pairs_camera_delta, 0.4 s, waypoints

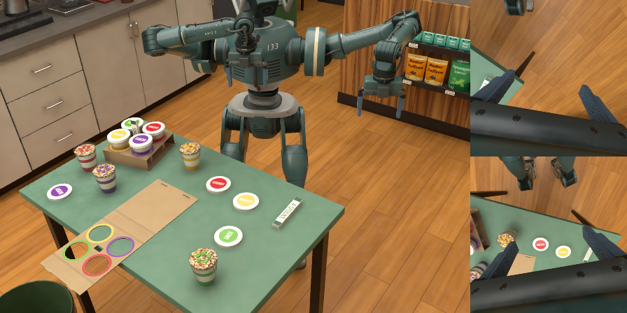R 43 -250 1604, 6 81 58, 98 6 -19, 110. L 461 -141 1505, 6 81 58, 98 6 -19, 110. Base. Camera 1048, -6 -81 -58

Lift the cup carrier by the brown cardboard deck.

R: position x=+1 y=+0 z=+0 rotation rx=-0.1 ry=+0.0 rz=+0.0 | L: position x=+1 y=+0 z=+0 rotation rx=+0.1 ry=+0.0 rz=-0.1 | base forward=+76 left=+29 turn_left=+12.0
